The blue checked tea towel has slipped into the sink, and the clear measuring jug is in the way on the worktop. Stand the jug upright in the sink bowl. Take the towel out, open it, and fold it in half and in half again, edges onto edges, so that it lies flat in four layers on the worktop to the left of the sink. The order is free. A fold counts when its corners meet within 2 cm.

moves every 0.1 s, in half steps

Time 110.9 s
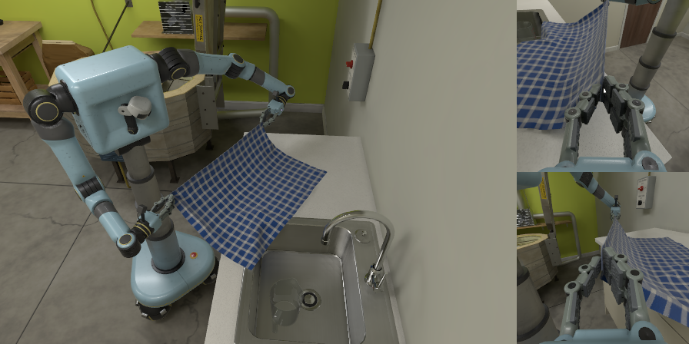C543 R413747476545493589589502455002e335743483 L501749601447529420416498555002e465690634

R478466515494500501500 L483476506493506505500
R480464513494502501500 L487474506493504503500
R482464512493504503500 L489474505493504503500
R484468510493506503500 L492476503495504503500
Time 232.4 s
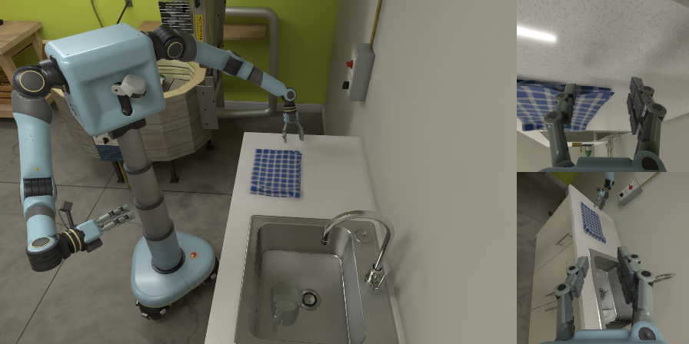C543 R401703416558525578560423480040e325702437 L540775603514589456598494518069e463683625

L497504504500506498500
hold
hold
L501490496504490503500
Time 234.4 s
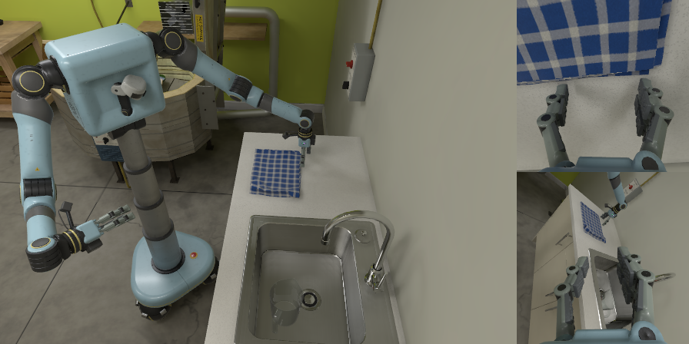C543 R401703416558525578560423480040e325702437 L552779572505600498523501597087e475693587

hold
L500500502500500500500
hold
hold
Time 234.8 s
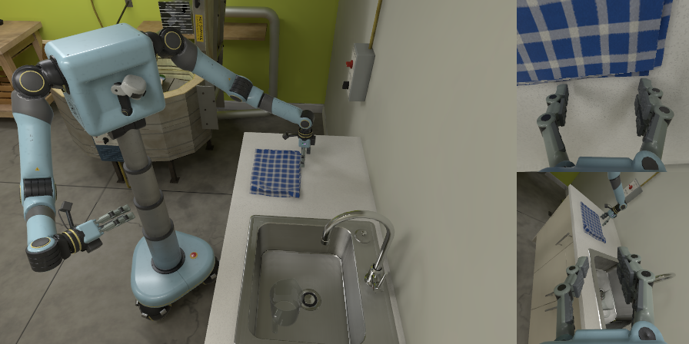C543 R401703416558525578560423480040e325702437 L552779572505600498522501598087e476693586

L502506500
L504510501
L502512498
L500510500
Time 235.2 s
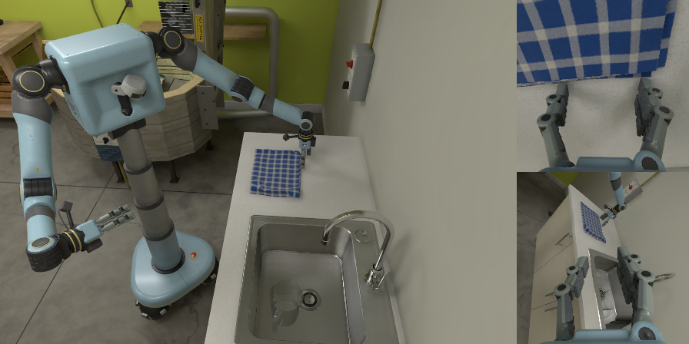C543 R402703416558525578560423480040e325702437 L553781572505600498522501598087e477692582

L498508500
L500506500500500500503
L500504498
L498504498500500500506
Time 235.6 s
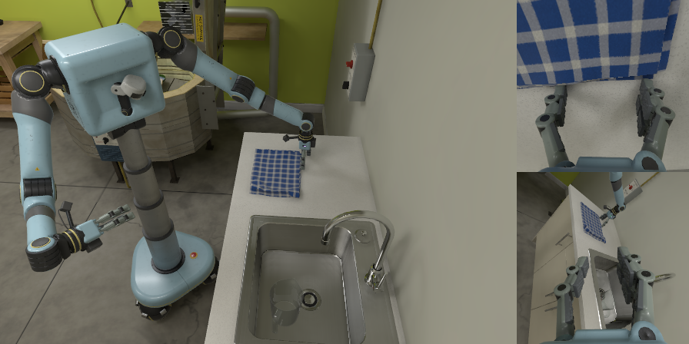C543 R401703416558525578560423480040e325702437 L553782572505600498522501598091e478690580

L499502496
L499502496500500500504
hold
L498502498
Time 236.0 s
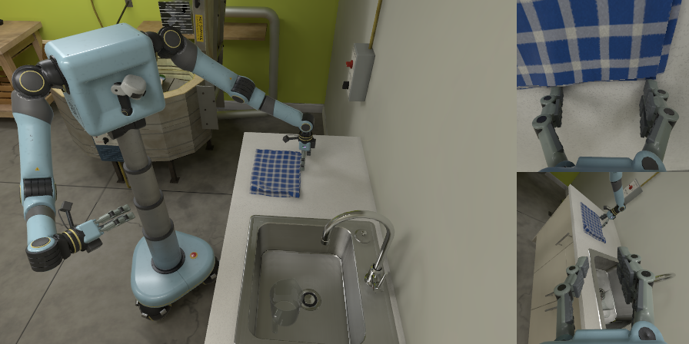C543 R401703416558525578560423480040e325702437 L552783571505600498522501598097e478690579

L498502498
hold
hold
hold
L502494500
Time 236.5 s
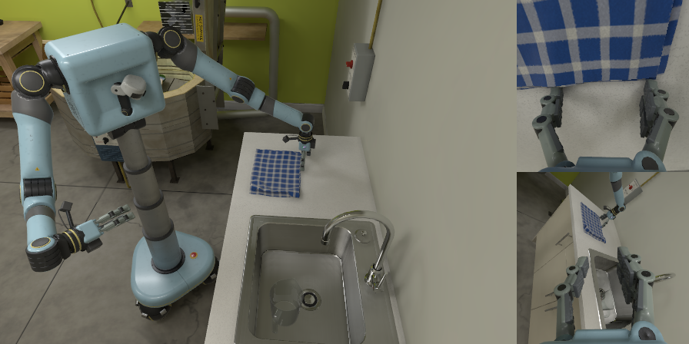C543 R401703416558525578560423480040e325702437 L552783571505600498522501598097e478691579

L504484501
L506468501
L501456504498502498494
L496460514497512495500
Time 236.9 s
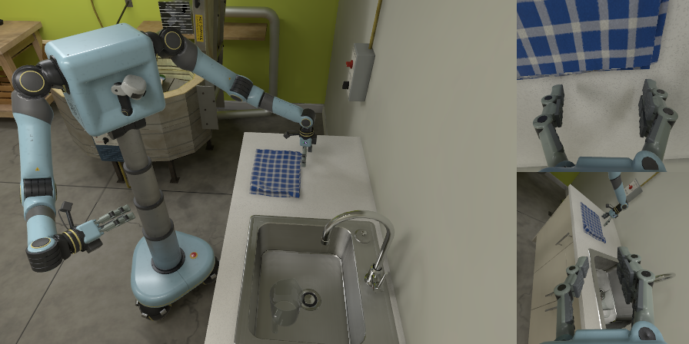C543 R401703416558525578560423480040e325702437 L553775571506600498524501597092e476693586

L490472527493524493490
L484478544490542488500
L478482557486558482494
L472486565483566479500
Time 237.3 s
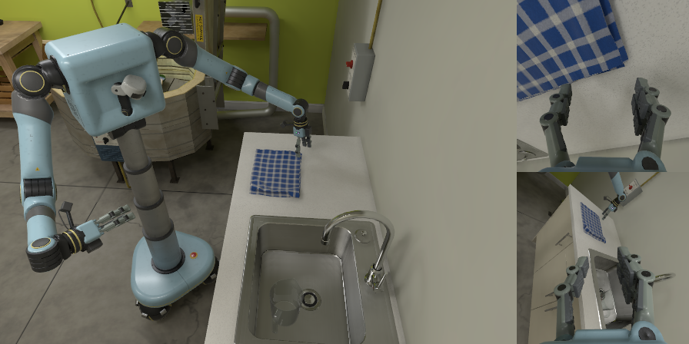C543 R402703416558525578560423480040e325702437 L549771581514598487556503583080e469692607

L470490566483568481495
L470496566483566481500
L470500566484564482495
L472504565486560482500
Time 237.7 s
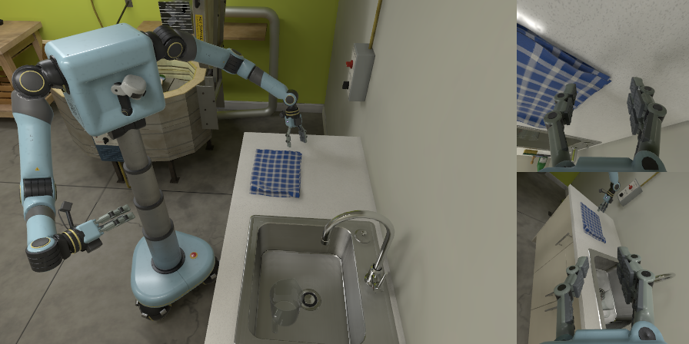C543 R401703416558525578560423480040e325702437 L542771594516593468589500545070e464681626

L477508559488554482500
L487518549490544486500
L495522534491534491500
L498518512495518495500
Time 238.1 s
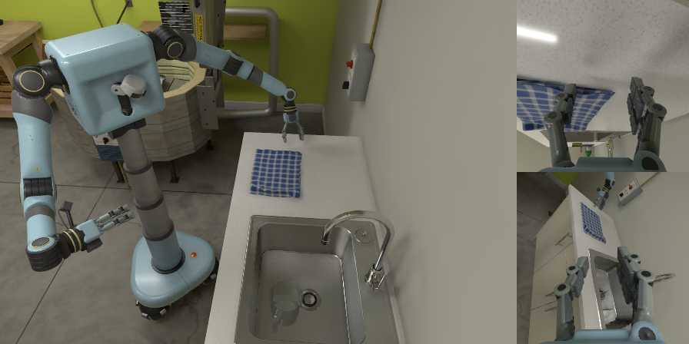C543 R401703416558525578560423480040e325702437 L540775603514589456598494518070e463682626

L500506502500506498500
hold
hold
L502478500497502504500
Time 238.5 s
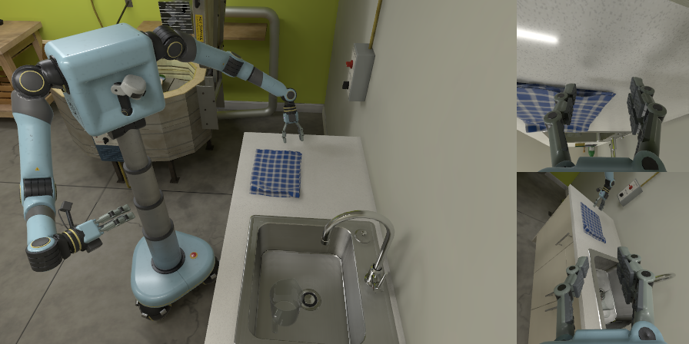C543 R401703416558525578560423480040e325702437 L540775603513589456598494516070e464683624

L506456501493504507500
L508446499491504509500
L510448499491502509503
L514452500491500505500
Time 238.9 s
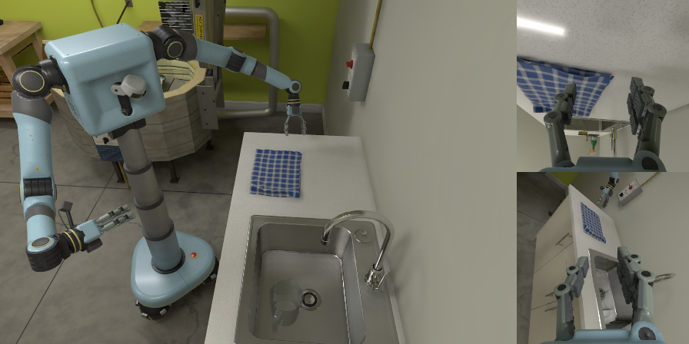C543 R401703416558525578560423480040e325702437 L542763603507586450599500514070e467678625

L520452499492498503505
L527454498490496501500
L535454499490494497507
L541456498491492493500
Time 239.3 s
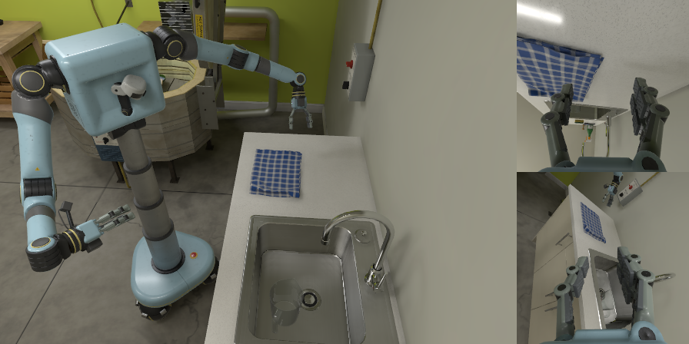C543 R401703416558525578560423480040e325702437 L549753603510583445598500518077e470675624

L547456497491490491503
L553458496490488488500
L553462496492488487500
L533476497495492491500
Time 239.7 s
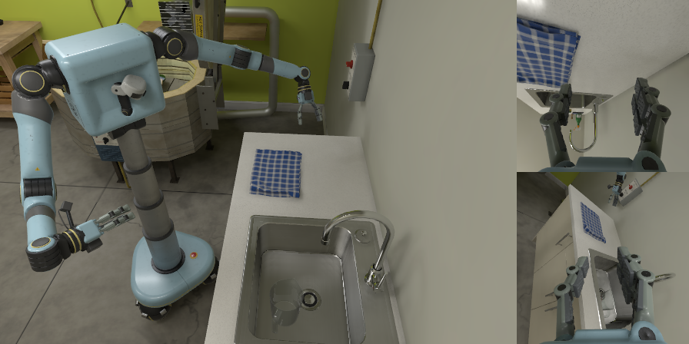C543 R402703416558525578560423480040e325702437 L559744602521578441596494526080e474673621

hold
hold
L500500502
hold
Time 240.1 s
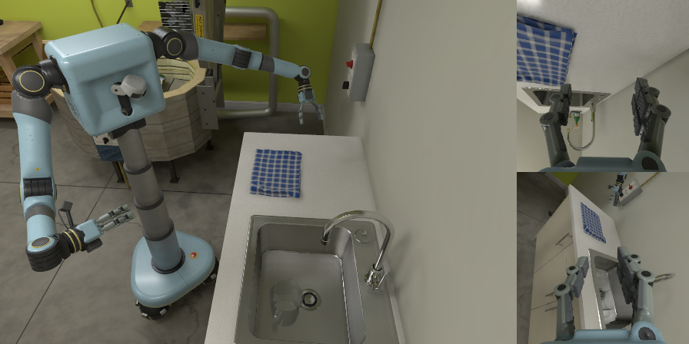C543 R401703416558525578560423480040e325702437 L560744603522577440596493526080e474673620

hold
hold
hold
hold
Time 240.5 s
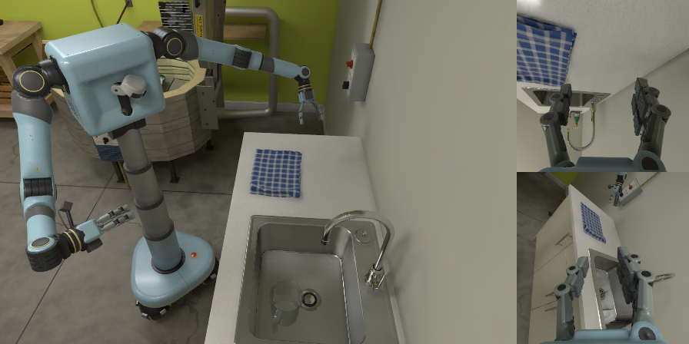C543 R401703416558525578560423480040e325702437 L560744603522577440596493526080e474673620

hold
hold
hold
hold
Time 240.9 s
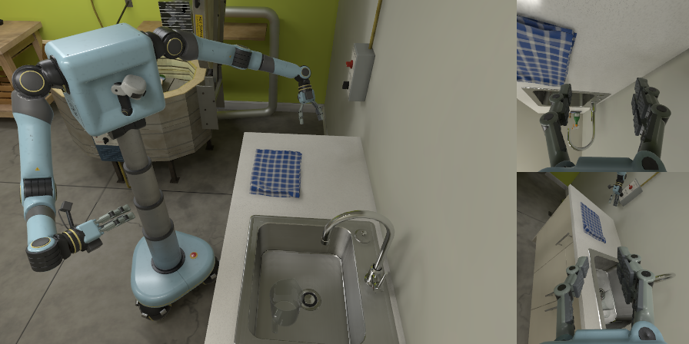C543 R401703416558525578560423480040e325702437 L560744602522577440596493526080e474673620

done
